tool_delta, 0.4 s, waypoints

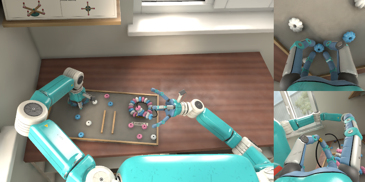R 105 881 530, -91 -35 -21, -41 83 38, 6, tips 0 -9 123, 75 0 122, 0 10 123, -75 0 122. L -240 1056 653, -1 100 1, 30 1 -95, 32, tips 0 23 123, 23 0 124, 0 -23 123, -23 0 123. Base. Camera 1080, 3 82 57, 100 -4 0

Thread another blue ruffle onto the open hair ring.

R500500500500500500494t500506497i499500500m500491495r500500500 L500500505500500500489t500493499i492500498m500507498r507500498 B500500500
